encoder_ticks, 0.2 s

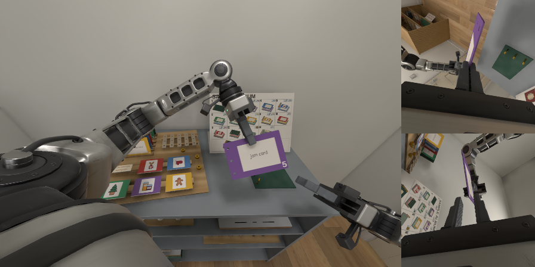R joints 75 30 -120 64 33 84 87, 450 -43 174, -23 93 30, -68 -37 63, 22. L joints 63 43 -45 97 111 -93 3, 428 120 257, -19 -67 -72, 69 43 -58, 1. Torso joints 467. Base. Camera 109 53 504, 63 49 -60, 62 -79 0
2906,2384,678,2780,2419,3008,3039,22,2770,2541,1538,3146,3309,985,2081,1,467,0,0,2048

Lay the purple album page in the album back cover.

2909,2382,681,2790,2422,2995,3037,22,2728,2529,1522,3142,3319,1038,2043,0,467,0,0,2048
